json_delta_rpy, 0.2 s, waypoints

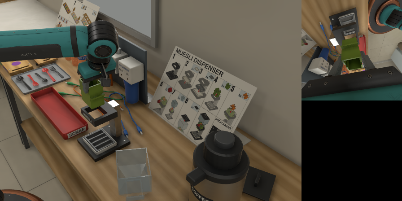R 530 -85 272, -4 42 -91, -100 -10 0, 52. Base. Camera 245 -946 835, 42 71 -57, 86 -51 0

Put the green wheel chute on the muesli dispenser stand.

{"arm": {"position": {"x": 1.7, "y": -18.8, "z": -17.4}, "rotation": {"roll": 0.0, "pitch": 0.1, "yaw": 1.9}, "grip": 0.37}, "base": {"forward": 0.0, "left": 0.2, "turn_left": 0.0}}
